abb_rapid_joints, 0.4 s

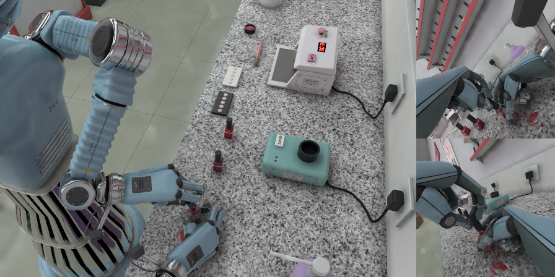R joints 72 67 -89 88 5 42 127, 513 -60 29, -56 64 -52, 72 69 7, 26, tips 18 68 127, 26 110 128, 7 111 128, -10 64 58, -22 63 51. L joints 127 8 -109 105 66 -104 138, 503 -63 93, 27 31 -91, -88 -30 -36, 7, tips 15 -74 126, 25 -97 126, 6 -98 126, -10 -65 58, -22 -63 50. Torso joints 327. Camera 668 -420 815, -19 59 -78, 96 28 -2
T_ROB_R: MoveAbsJ [71.6,67.2,-88.8,88.0,5.2,41.5,126.9], vmax, fine, tool0;
T_ROB_R: g_MoveTo 26.4;
T_ROB_R: Set_thumb [17.7,67.6,126.8];
T_ROB_R: Set_index [25.9,110.4,127.6];
T_ROB_R: Set_middle [6.8,110.5,127.6];
T_ROB_R: Set_ring [-9.9,64.2,57.8];
T_ROB_R: Set_little [-21.9,62.9,50.8];
T_ROB_L: MoveAbsJ [126.6,7.7,-109.1,104.7,66.3,-104.2,137.6], vmax, fine, tool0;
T_ROB_L: g_MoveTo 7.3;
T_ROB_L: Set_thumb [15.3,-73.9,125.9];
T_ROB_L: Set_index [25.4,-97.2,126.5];
T_ROB_L: Set_middle [6.3,-98.3,126.5];
T_ROB_L: Set_ring [-9.9,-64.7,57.6];
T_ROB_L: Set_little [-21.5,-62.6,50.5];
Set_torso [326.6];

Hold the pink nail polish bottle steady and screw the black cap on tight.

T_ROB_R: g_MoveTo 11.4;
T_ROB_R: Set_thumb [18.2,79.6,124.7];
T_ROB_R: Set_index [24.6,100.9,126.5];
T_ROB_R: Set_middle [6.8,101.5,125.5];
T_ROB_R: Set_ring [-10.4,64.8,57.7];
T_ROB_R: Set_little [-21.5,63.1,50.3];
T_ROB_L: MoveAbsJ [125.6,7.0,-109.7,104.3,65.7,-104.2,138.3], vmax, fine, tool0;
T_ROB_L: g_MoveTo 0.0;
T_ROB_L: Set_thumb [16.1,-83.0,122.7];
T_ROB_L: Set_index [24.1,-91.0,125.0];
T_ROB_L: Set_middle [5.9,-90.8,123.1];
T_ROB_L: Set_ring [-10.4,-65.2,57.6];
T_ROB_L: Set_little [-20.7,-62.5,50.1];
